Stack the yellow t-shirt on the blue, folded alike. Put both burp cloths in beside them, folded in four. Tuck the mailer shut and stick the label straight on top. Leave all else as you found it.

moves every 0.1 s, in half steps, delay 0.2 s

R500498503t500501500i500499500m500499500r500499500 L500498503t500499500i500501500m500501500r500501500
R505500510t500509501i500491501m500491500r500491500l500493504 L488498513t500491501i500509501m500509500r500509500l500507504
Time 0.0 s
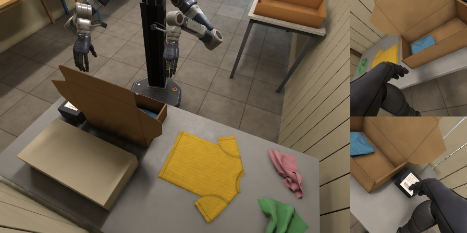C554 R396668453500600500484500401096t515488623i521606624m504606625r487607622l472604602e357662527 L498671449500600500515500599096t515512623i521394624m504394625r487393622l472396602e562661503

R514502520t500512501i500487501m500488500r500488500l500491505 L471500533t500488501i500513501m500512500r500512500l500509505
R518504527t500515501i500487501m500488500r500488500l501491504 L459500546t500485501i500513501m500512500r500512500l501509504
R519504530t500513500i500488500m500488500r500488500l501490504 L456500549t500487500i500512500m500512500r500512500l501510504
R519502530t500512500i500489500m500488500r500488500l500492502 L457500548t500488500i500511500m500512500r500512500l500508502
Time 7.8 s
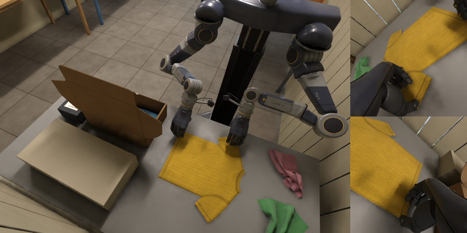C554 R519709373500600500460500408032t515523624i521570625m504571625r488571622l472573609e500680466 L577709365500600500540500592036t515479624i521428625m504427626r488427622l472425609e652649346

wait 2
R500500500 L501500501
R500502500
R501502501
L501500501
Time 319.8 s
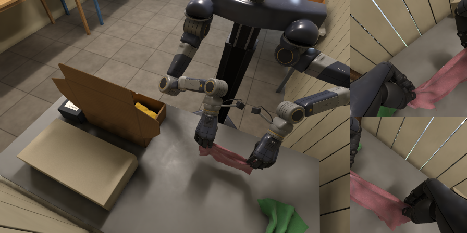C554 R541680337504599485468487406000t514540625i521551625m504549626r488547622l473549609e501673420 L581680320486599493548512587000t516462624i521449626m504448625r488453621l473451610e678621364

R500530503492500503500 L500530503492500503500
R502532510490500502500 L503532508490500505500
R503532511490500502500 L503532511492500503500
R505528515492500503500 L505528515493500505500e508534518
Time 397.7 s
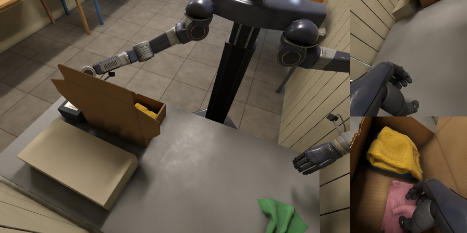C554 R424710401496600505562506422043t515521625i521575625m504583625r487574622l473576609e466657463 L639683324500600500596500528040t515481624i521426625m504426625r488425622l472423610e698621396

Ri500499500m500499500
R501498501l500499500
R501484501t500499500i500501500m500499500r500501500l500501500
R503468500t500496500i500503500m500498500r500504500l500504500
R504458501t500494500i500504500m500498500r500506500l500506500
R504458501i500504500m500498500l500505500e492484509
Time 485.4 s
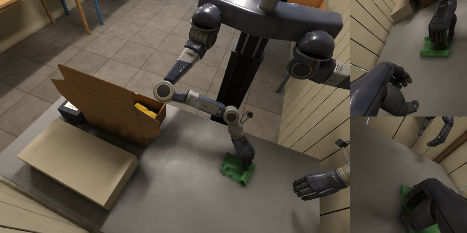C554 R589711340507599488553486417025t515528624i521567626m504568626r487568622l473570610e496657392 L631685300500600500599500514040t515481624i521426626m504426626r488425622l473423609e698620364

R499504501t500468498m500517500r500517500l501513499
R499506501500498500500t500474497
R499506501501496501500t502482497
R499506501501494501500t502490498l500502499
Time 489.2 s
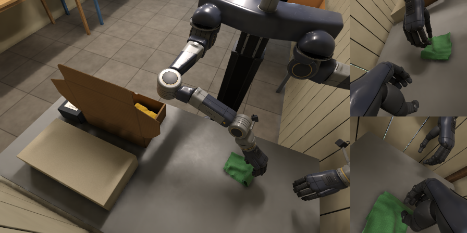C554 R590693323500600500581500441025t515528624i521568625m504568625r487570622l473572609e501629377 L631685300500600500599500514040t515481624i521426626m504426626r488425622l473423609e698620364

hold
hold
R512520505i500499500m500499500r500499500l500499500
R523542504499502499500e521516492
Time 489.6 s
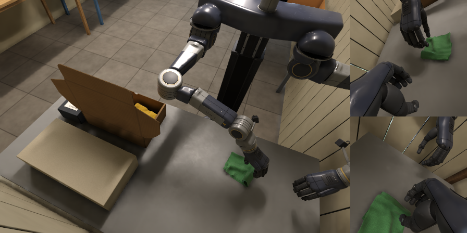C554 R590693323501600500581499441030t515525624i521569625m504569625r487570622l473572609e501629377 L631685300500600500599500514040t515481624i521426626m504426626r488425622l473423609e698620364

R527548503497504497500
R524544503497504497500t500501500
R514536505497502497500
R503524503
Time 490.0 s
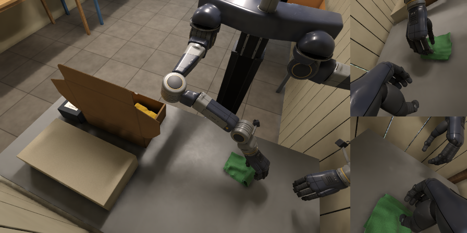C554 R595704324502600499580497440028t515525624i521568625m504568625r487569622l473571609e505634375 L631685300500600500599500514040t515481624i521426626m504426626r488425622l473423609e698620364

R499518501
R499518501
R500520503
R500518503
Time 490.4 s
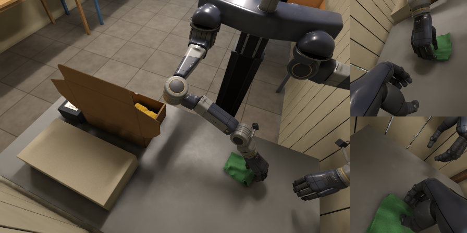C554 R595708323503600498579497439028t515526624i521568625m504568625r487569622l473571609e506637376 L631685300500600500599500514040t515481624i521426626m504426626r488425622l473423609e698620364

hold
hold
R499498501
hold
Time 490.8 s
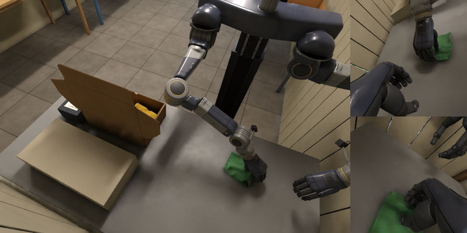C554 R595710323502600498580497439027t515526624i521568625m504568625r487569622l473571609e507639376 L631685300500600500599500514040t515481624i521426626m504426626r488425622l473423609e698620364

Rt500503500i500496500m500496500r500495500l500496500
R499500501500502500500t500504500i500495500m500495500l500495500
Rt500504500i500495500m500495500r500495500l500495500
Rt500504500i500494500m500495500r500495500l500495500
Rt500504500i500495500m500495500r500495500l500495500
Ri500494500m500495500r500494500l500495500
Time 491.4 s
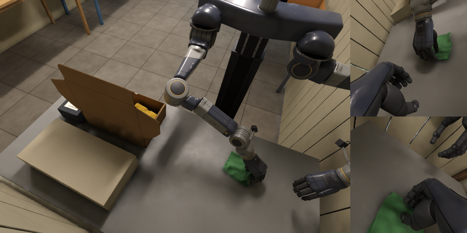C554 R595711323502600498579497439015t515531624i521561626m504561625r487562622l472564609e507639376 L631685300500600500599500514040t515481624i521426626m504426626r488425622l473423609e698620364

Rt500504500i500494500m500495500r500494500l500495500
Rt500504500i500494500m500495500r500494500l500495500
Rt500504500i500494500m500495500r500494500l500495500
Rt500504500i500494499m500495500r500494500l500495500
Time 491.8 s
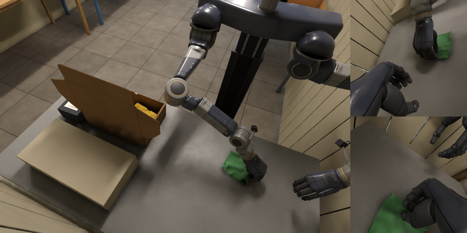C554 R595711323502600498579497439004t515536624i521554626m504555625r487554622l472557609e507639376 L631685300500600500599500514040t515481624i521426626m504426626r488425622l473423609e698620364

Rt500504500i500493498m500495500r500494500l500494500
Rt500505500m500495500l500494500
Rt500506500m500495500
hold
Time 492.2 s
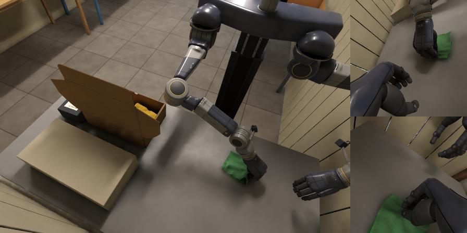C554 R595711323502600498579497439000t515537625i522550626m504550626r487548622l472550610e507639376 L631685300500600500599500514040t515481624i521426626m504426626r488425622l473423609e698620364

Rt501517494i498491497m500495497l501499500
Rt503530486i497484493m501491495
Rt505539478i497478489m501489493
Rt505537480i496478489
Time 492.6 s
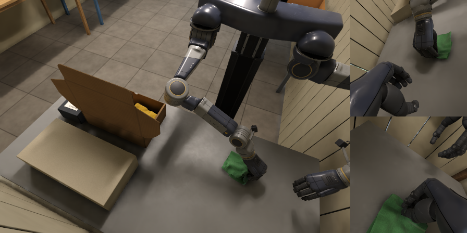C554 R595711323502600498579497439000t515541625i523550626m504548626r487547622l472549609e507639376 L631685300500600500599500514040t515481624i521426626m504426626r488425622l473423609e698620364

hold
Rt504534481m499487493
hold
hold
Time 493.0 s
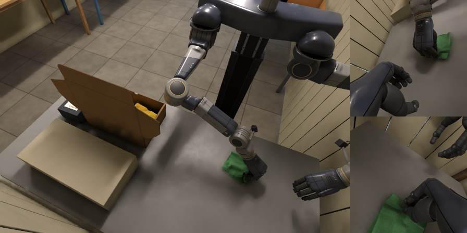C554 R595710323502600498579497439000t515544624i522551626m504549626r487547622l473549609e507639376 L631685300500600500599500514040t515481624i521426626m504426626r488425622l473423609e698620364

hold
R501488501
R504476498501500501500e507482493
R507472498e508478491
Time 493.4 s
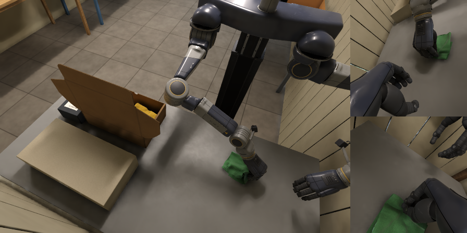C554 R595710323502600498579497439000t514544624i521550626m502549626r487547622l473549609e507639376 L631685300500600500599500514040t515481624i521426626m504426626r488425622l473423609e698620364

R507472498501500501500
R506472500
R504472498501500501500
R505472497
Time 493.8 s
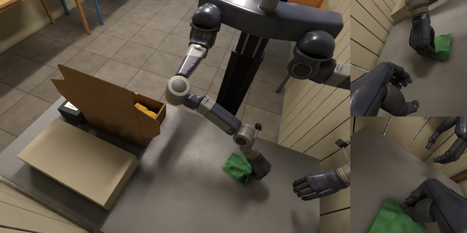C554 R597703322501600499579499439000t514544624i521550626m502549626r487547622l473549609e508635374 L631685300500600500599500514040t515481624i521426626m504426626r488425622l473423609e698620364

R507474498501500501500
R503484500
hold
hold
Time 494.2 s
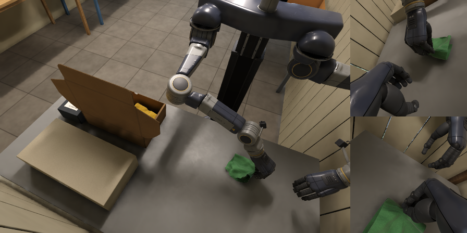C554 R598699321500600500579500439000t514544624i521550626m502549626r487547622l473549609e510632373 L631685300500600500599500514040t515481624i521426626m504426626r488425622l473423609e698620364

hold
R497486503
R496476504
R496472504
R496472504e497480497
